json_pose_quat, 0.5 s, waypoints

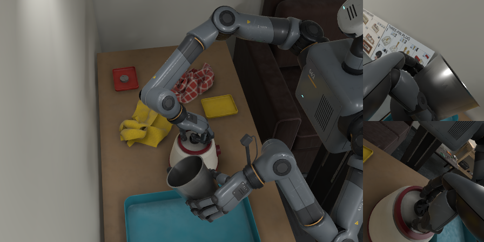R 517 -42 158, 1 1 -100, -97 26 -1, 49, tips 17 14 124, 27 80 125, 6 79 125, -13 40 66. L 589 244 310, 61 -49 -62, -62 -78 1, 90, tips 16 24 117, 27 -83 125, 6 -82 126, -16 -83 122. Camera 769 745 1241, -16 -62 -77, -97 24 1
{"right": {"position": [0.517, -0.042, 0.158], "rotation": [0.008, -0.608, 0.794, 0.001], "gripper": 0.049, "thumb": [0.017, 0.014, 0.124], "index": [0.027, 0.080, 0.125], "middle": [0.006, 0.079, 0.125], "ring": [-0.013, 0.040, 0.066]}, "left": {"position": [0.589, 0.244, 0.310], "rotation": [0.146, 0.851, -0.294, 0.409], "gripper": 0.090, "thumb": [0.016, 0.024, 0.117], "index": [0.027, -0.083, 0.125], "middle": [0.006, -0.082, 0.126], "ring": [-0.016, -0.083, 0.122]}}

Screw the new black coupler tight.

{"right": {"position": [0.516, -0.040, 0.159], "rotation": [0.004, -0.927, 0.374, -0.004], "gripper": 0.050, "index": [0.026, 0.080, 0.125]}, "left": {"position": [0.588, 0.245, 0.311], "rotation": [0.148, 0.850, -0.294, 0.411], "gripper": 0.075, "thumb": [0.016, 0.001, 0.125], "index": [0.025, -0.057, 0.120], "middle": [0.006, -0.066, 0.122], "ring": [-0.017, -0.077, 0.121]}}
